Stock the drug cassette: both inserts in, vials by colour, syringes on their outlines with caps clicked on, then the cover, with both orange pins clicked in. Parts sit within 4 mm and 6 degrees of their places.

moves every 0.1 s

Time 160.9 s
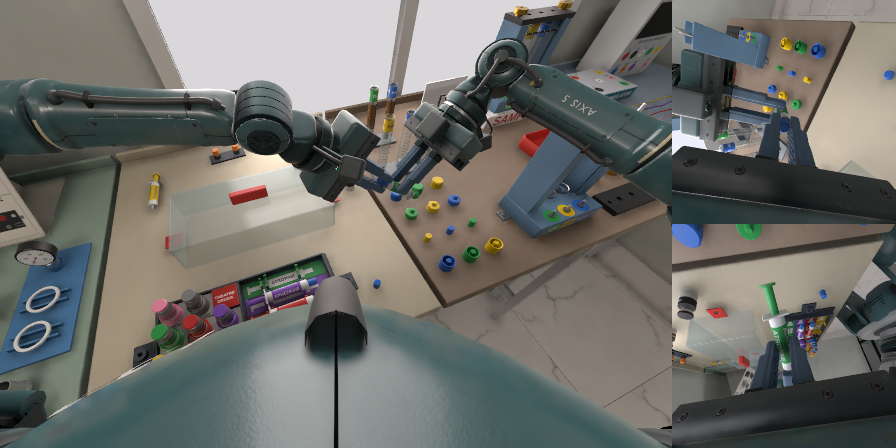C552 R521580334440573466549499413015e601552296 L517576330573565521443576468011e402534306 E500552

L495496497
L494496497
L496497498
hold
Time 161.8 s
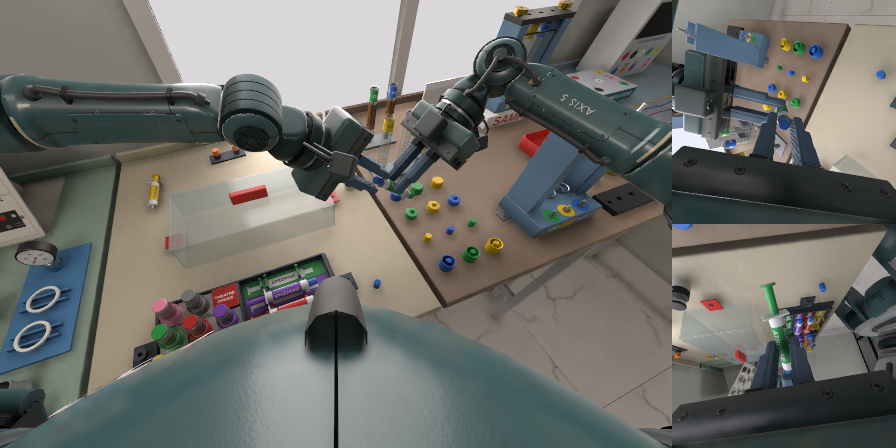C552 R519579333439571465550500413015e601553296 L514574329573565522443575468018e400533305 E500552

hold
L498498499501498501500
L495494497504494503500
L493491496507491505500
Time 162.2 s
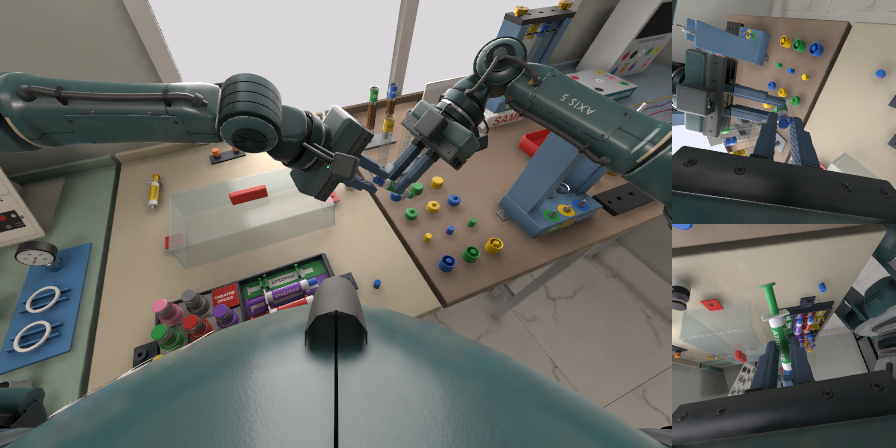C552 R519579333439571465550500413015e601553296 L513573329571566526442575468018e400531304 E500552

L493491496507491505500
L495493497505493503500
hold
hold
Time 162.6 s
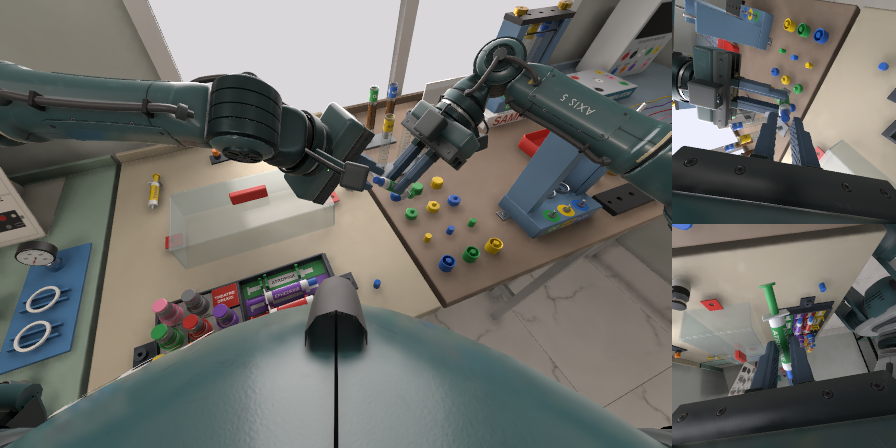C552 R519579333439571465550500413015e600553296 L511570328565566537442575467018e400529305 E500552

hold
L500500500500500500482
hold
hold
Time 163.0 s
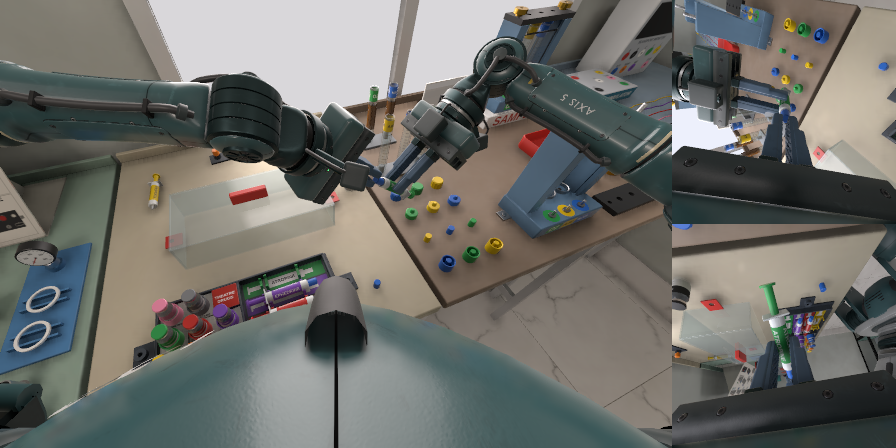C552 R519579333439571465550500413015e600553296 L511570328565566537442575467002e400529305 E500552

hold
hold
hold
L502502501
L505506503
